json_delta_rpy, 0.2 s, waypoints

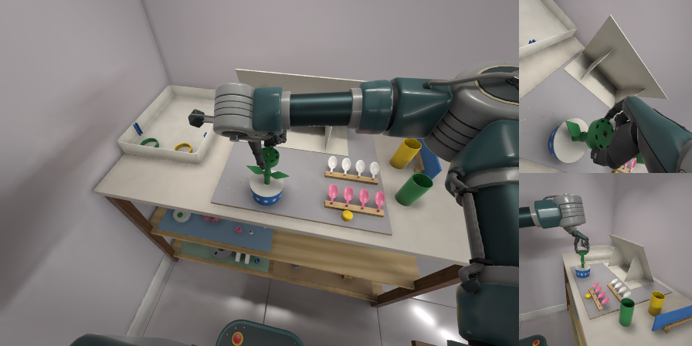R 505 73 186, -1 -21 -98, 99 -11 1, 36, tips 16 10 124, 15 77 125, 6 45 63, -10 43 55, -22 42 50. Base. Camera 128 14 579, 62 13 -78, 21 -98 0

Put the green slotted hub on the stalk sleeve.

{"arm": {"position": {"x": -0.3, "y": 0.8, "z": -2.8}, "rotation": {"roll": 0.1, "pitch": 0.0, "yaw": 0.0}, "grip": 0.22, "thumb": {"thumb_x": 1.2, "thumb_y": 13.1, "thumb_z": -1.0}, "index": {"index_x": 1.1, "index_y": -12.8, "index_z": -1.9}, "middle": {"middle_x": 0.0, "middle_y": 0.1, "middle_z": 0.0}, "ring": {"ring_x": -0.1, "ring_y": 0.2, "ring_z": -0.1}, "little": {"little_x": 0.4, "little_y": 0.0, "little_z": -0.1}}, "base": {"forward": 0.1, "left": 0.0, "turn_left": 0.0}}
